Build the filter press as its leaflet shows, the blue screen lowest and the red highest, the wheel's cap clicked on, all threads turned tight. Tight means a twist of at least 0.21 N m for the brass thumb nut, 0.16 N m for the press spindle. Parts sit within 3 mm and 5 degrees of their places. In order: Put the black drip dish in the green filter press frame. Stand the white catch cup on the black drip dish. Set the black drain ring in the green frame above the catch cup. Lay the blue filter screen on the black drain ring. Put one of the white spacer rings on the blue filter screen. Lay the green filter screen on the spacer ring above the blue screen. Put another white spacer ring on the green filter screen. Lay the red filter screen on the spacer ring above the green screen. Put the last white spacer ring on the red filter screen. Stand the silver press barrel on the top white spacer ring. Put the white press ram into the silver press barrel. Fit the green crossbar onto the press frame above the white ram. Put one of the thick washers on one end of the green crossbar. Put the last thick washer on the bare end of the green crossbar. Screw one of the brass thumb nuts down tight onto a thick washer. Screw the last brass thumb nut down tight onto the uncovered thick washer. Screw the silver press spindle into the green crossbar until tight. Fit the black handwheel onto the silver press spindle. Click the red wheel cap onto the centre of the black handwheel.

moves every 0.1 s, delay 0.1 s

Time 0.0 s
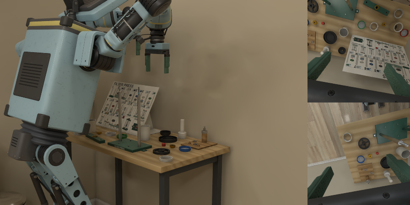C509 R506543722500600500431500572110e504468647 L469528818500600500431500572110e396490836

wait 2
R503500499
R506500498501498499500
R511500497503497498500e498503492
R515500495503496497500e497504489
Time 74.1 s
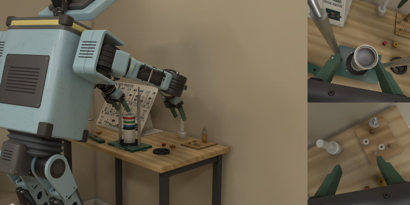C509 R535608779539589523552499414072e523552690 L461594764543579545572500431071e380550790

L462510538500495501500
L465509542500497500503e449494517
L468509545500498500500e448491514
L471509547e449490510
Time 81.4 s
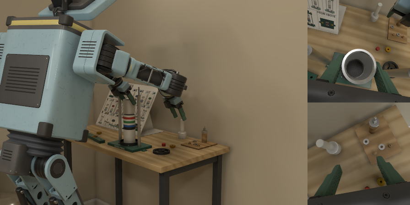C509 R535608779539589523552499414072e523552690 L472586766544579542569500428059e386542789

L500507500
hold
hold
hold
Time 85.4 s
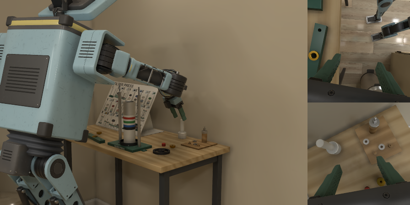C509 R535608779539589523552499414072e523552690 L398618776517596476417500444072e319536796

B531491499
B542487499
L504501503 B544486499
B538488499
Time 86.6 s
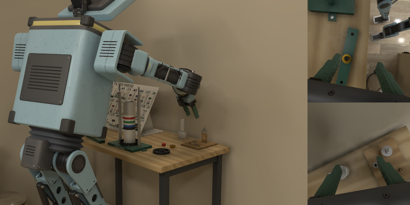C509 R552608794539590522551499414072e540552705 L416618791516596475417500444072e337536811

hold
hold
hold
R490497514500499500489
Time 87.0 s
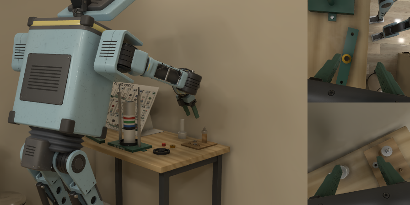C509 R552608794539589522551499414072e540552705 L416618791517596475417500444072e337536811

R480494528500497500470
R476493535500496500500
R479495532500497500500
R485502522500498500500
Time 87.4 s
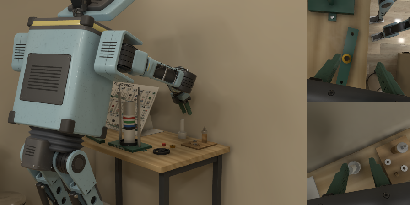C509 R544606805538590524555499416042e535551713 L416618791517596475417500444072e337536812

R492508512500499500500
R497507505
hold
hold
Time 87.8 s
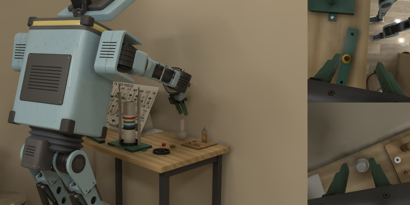C509 R541608810537590524556499417042e530552720 L416618791517596475417500444072e337536812

hold
R500510499
R500519499
R500522500
R500518501
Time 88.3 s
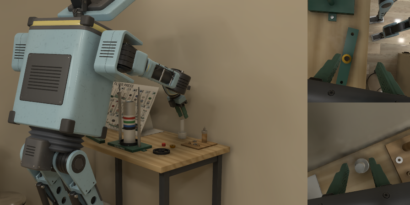C509 R541613809537590524556499417042e529554720 L416618791517596475417500444072e337536811

R499514500
R500509499
R500505500
hold
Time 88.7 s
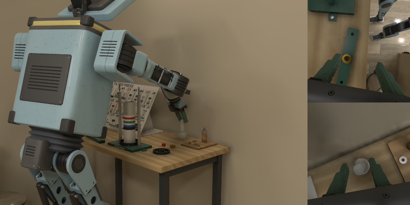C509 R541618810537590524556499417042e527556720 L416618791517596475417500444072e337536811

hold
R500500500500500500460
R500500500500500500460
R500500500500500500461
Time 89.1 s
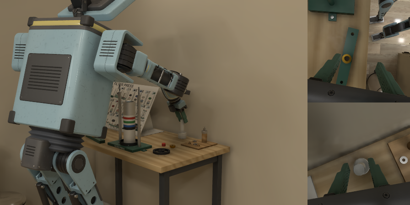C509 R541618810537590524556499417031e527556720 L416618791517596475417500444072e337536811

hold
R500497499 L501502501500500500484
R497484497500499500500 L506512508
R493469495500498500500 L512523514500501500482
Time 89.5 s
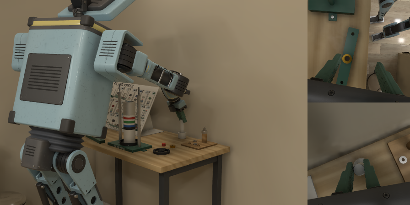C509 R540617809537590524556499417021e527556720 L417619792517596475417500444063e337536812

R485460489500497500500 L512527514
R476459483500495500500 L509524510
R470459479500494501500 L504514505
R467462477499493501500e515486486
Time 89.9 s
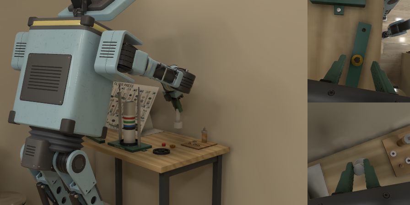C509 R533601804536589527561500421021e534552715 L421629797516596475417500445052e343541813

R466463477499492500500
R465463477499492500500 L499500500
R464463478500493500500
R464464478500493500500
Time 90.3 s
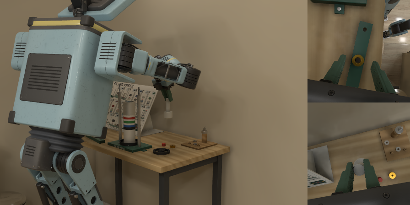C509 R519585793532590531569500428021e540546710 L421630798516596475417500445052e344542813

R463465478499493500500
R463466477499494501500e503474505
R461467476500496501500e504460506
R461468474500497500500e502453508
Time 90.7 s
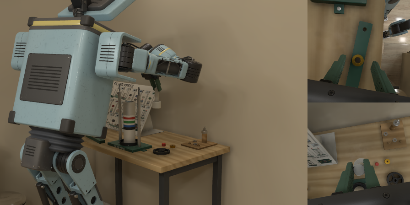C509 R504570783529590534575500434021e541539711 L421630798516596475417500445052e344542813

R460472472e498452510
R459474472499500501500e493450512
R457478471499500501500e488448513
R456483471499499501500e483450514
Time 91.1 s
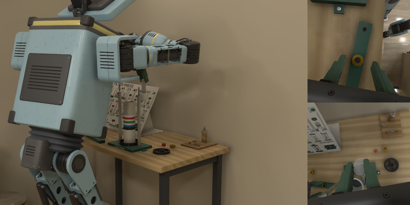C509 R487558770529589534577500436021e541519714 L421630798516596475417500445052e344542812

R456489471499497500500e479457516
R457495474499495500500e476466518
R465501482500495500500e479479517
R476505491500495501500
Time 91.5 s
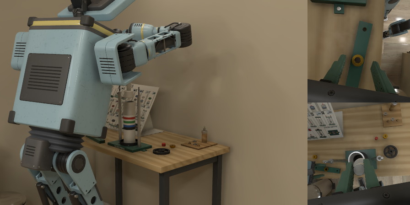C509 R470554758527590535580500440021e532501721 L421630797516596475417500445052e344542813

R490508503
R502508511499498500500
R505505510500499500500
R502501504
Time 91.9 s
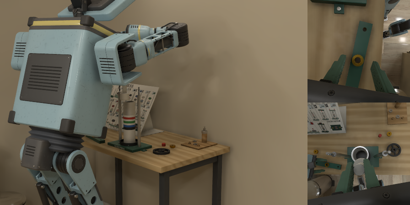C509 R467557759525590536582500443021e528501724 L421630798516596475417500445052e344542813

L500500500
hold
hold
hold
R505500506 L500510500
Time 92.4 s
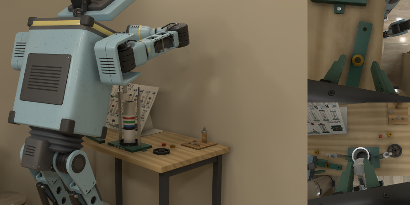C509 R467557760525590537582500443021e529501724 L421630798516596475417500445052e344542812

R509501512 L500519500
R510501513 L500521500
R509501511 L501518500
R506503507 L500514500
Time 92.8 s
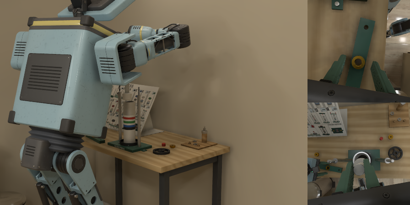C509 R470558764525590536582500443021e530502723 L421636797516596475417500445052e345545812

R503504504 L499509500500500500460
R501504502 L500504501500500500460
R501505501 L500501500500500500460
R501506501 L500500500500500500461
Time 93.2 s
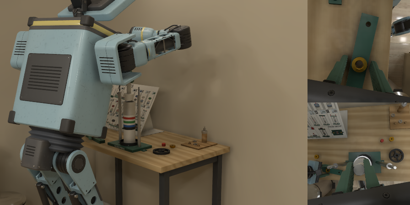C509 R471559766525590537582500443021e531504722 L421640798516596475417500445038e347547812

R500507500
R499505500
hold
R500500500
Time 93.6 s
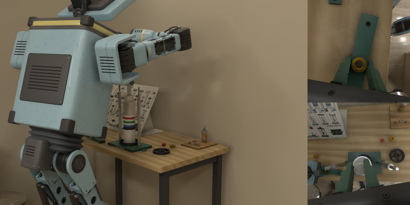C509 R471562766525590537582500443021e531505723 L421640798516596475416500445032e347547812

hold
R500501500
R500510500
R500519500
R500526500
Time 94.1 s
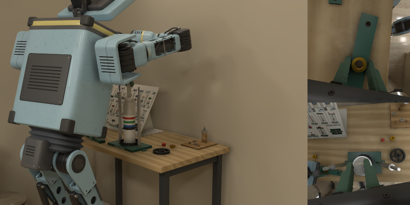C509 R471565766525590536582500443021e531506723 L421640798516596475417500445032e347547812

R500529500
R500529500
R500526500
R500519500
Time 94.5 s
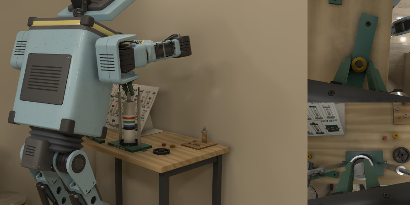C509 R471577766525590537583500444021e531514725 L421640798516596475416500445032e347547812

R500510500
R500504500
R500502500499500500513
hold
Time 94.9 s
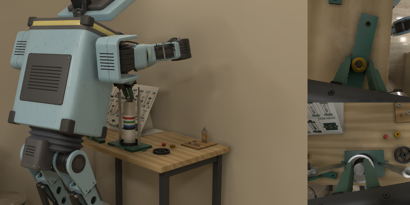C509 R471581766525590536583500444021e531517726 L421640798516596475417500445032e347547812

hold
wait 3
L500497499
L501484498e499489503
R499498498 L504468496500499500500
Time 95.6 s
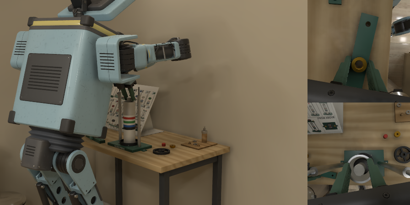C509 R471581766525590536583500444034e531517726 L421640797516596475416500445032e347547812

R496490493 L507456491500497500500
R494482489 L510452485500495500500
R498481491499500501500 L514452481500495500500
R507486496497500502500 L516453479499495500500
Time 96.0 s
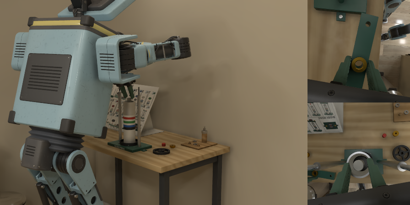C509 R470577764525590536583500444034e531515726 L424623794517596476419500441032e345539813

R521494504494500504500e516494479 L517454478e513481505
R532501509493500506500 L517455478500498500500e517479505
R541508511493498505500 L518455477
R545515510494497505503 L518455477
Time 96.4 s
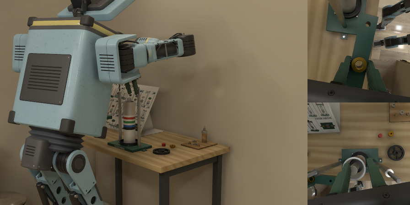C509 R478574765520594529583500444034e537513718 L431603785519596477422500437032e349531815

R545521507495497504500 L520455478
R544525503496498503503 L521456478500499500500
R543528498497499502500 L522457478500498500500e530476500
R542530494497501501500 L523457479499498500500e530474498
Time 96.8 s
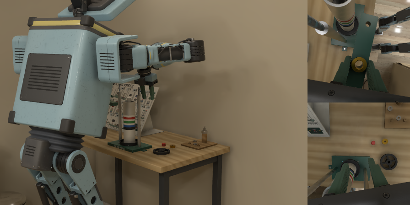C509 R497583769514597521585500447039e546519705 L440584776519596477423500436032e359523817

R540532491497502501500 L525457480499497500500e531474496
R539532491498503502500 L526458483500497500500
R538534490497503503500 L525462488500497500500
R536533490497501503503e504510483 L523469492500497500500
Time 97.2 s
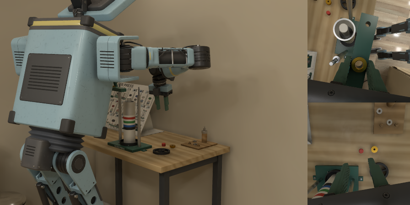C509 R514596766512598516584499445039e551526695 L451566768519596478426500433032e373512816

R531530492497500502500 L517483495
R524524494498501501500 L510495497500499499500
R513514496498501501500 L504501499
hold
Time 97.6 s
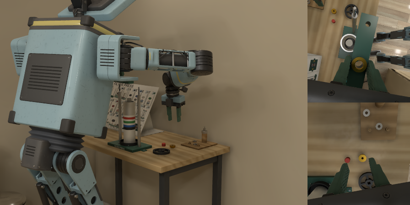C509 R528609763509599511583499444042e552530689 L459558765520596479428500431032e380507814

hold
L500499500
L502499500
L511500499
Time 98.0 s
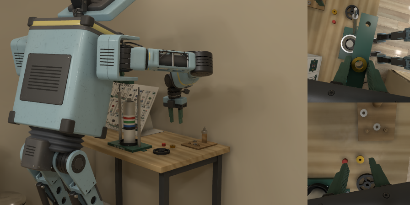C509 R529610763508599510583499444042e552530689 L459558765521595479428500431032e380507814

L521501497
L523502497
L520503497
L514504498
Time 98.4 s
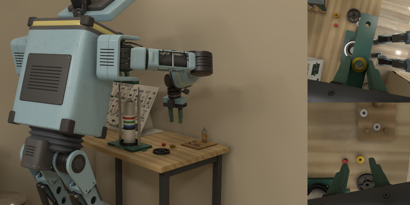C509 R529610763508599510583499444042e552530689 L466559765520596479428500431032e387508813

L508505499
L503505500
L501504500
R500501500 L501504500
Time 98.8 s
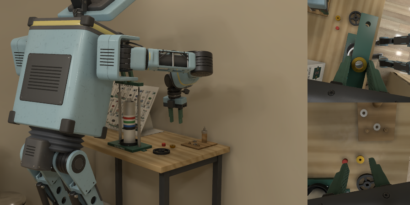C509 R529610763508599510583499444042e552530689 L470561765521596479428500431032e391509812

L500505500
hold
hold
hold
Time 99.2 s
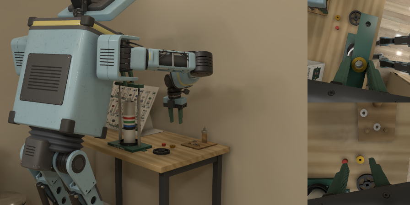C509 R529610763508599510583499444042e552531689 L470563765521596479428500431032e391510812

R504501500500507501500 L500507500
R508504501499515501500 L500515500
R510506501498520502500 L500518500e502507500
R511506501498522502500 L500517500e501505500
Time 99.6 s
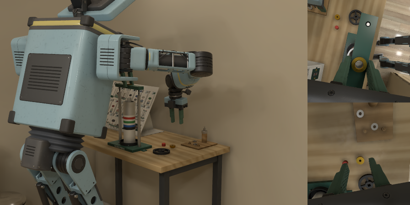C509 R531611763508599509576499435042e552531689 L470567765521596479428500431032e391512812

R511506500498523502500 L500512500
R511506500498523502500 L500507500
R511506501499523502500 L500502500
R511506501500523502500 L500501500500500500514
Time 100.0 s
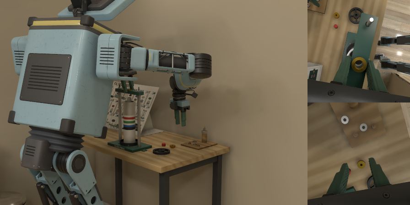C509 R535614764507600503550499414042e551533691 L470572765521596479428500431032e391514812

R511506501500522502500
R511506501499522502500
R511506501500523502500e499501504
R511506502500523502500
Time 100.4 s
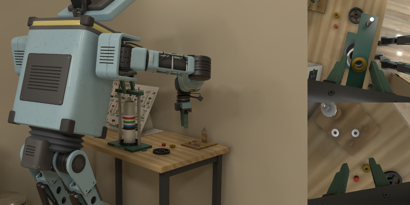C509 R540616764505600500519499402042e550536692 L470572765521595479428500431046e391514812

R512505502500523502500
R511506501500523501500 L500498499
R511506501500522501500 L499487499
R511506502501522501500 L497476500500498500500
